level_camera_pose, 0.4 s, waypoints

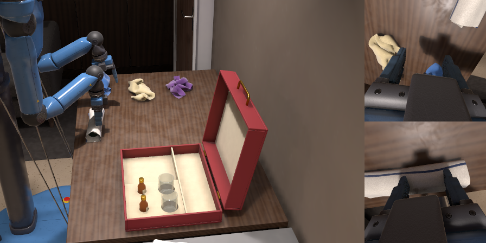R -361 1103 1778, 0 100 0, 12 0 -99, 66. L -345 1029 2002, 20 98 3, -97 20 -12, 70. Base. Camera 1172, 1 53 85, 100 -1 0
R410776694500600500512500401066 L414757751520598503403520488070 B500500500

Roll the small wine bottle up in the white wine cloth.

R408777694500600501512501401066 L414758750520598503403520488070 B500499500
